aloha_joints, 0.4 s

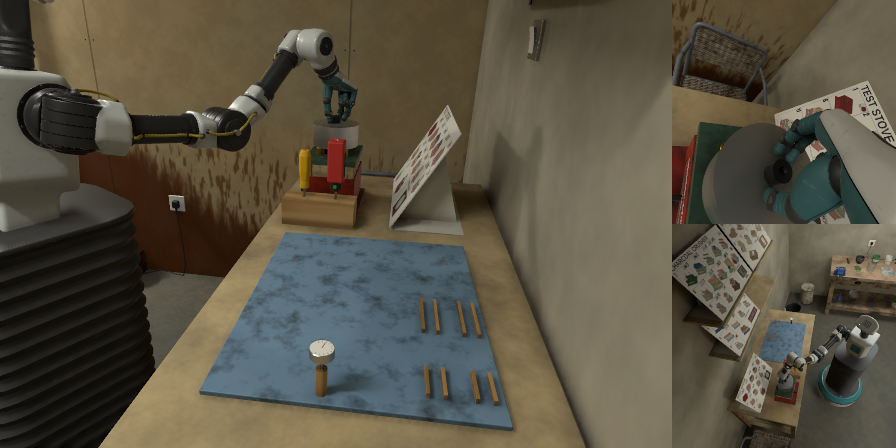R joints 82 5 58 4 -96 -2, 717 -276 249, 2 0 -100, 100 -1 2, 36, tips 15 21 124, 24 72 125, 6 72 125, -10 41 59, -22 40 54. Torso joints 248. Base. Camera -340 -1108 505, 72 56 -40, 62 -78 3
[1.438, 0.085, 1.015, 0.062, -1.669, -0.041, 0.37, 0.015, 0.021, 0.124, 0.024, 0.072, 0.125, 0.006, 0.072, 0.125, -0.010, 0.041, 0.059, -0.022, 0.040, 0.054, 0.248, 0.000, 0.000, 0.000]

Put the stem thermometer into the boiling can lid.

[1.492, 0.098, 0.988, 0.078, -1.697, -0.059, 0.38, 0.015, 0.020, 0.124, 0.024, 0.073, 0.125, 0.006, 0.073, 0.125, -0.010, 0.040, 0.065, -0.021, 0.040, 0.059, 0.248, 0.000, 0.000, 0.001]
